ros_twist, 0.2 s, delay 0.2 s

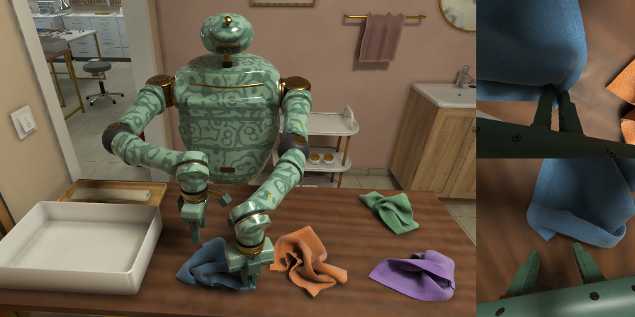R 535 -46 74, -1 1 -100, 100 -7 -1, 50. L 644 96 16, 0 0 -100, -30 95 0, 11. Base. Camera 1161 100 686, -86 -5 -51, -6 100 0

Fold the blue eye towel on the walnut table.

right_twist: {linear: {x: 0.000, y: 0.000, z: 0.000}, angular: {x: 0.00, y: 0.00, z: 0.00}}
right_gripper: {position: 0.050}
left_twist: {linear: {x: 0.002, y: -0.003, z: 0.000}, angular: {x: 0.01, y: 0.02, z: -0.02}}
left_gripper: {position: 0.004}
cmd_vel: {linear: {x: 0.000, y: 0.000}, angular: {z: 0.00}}
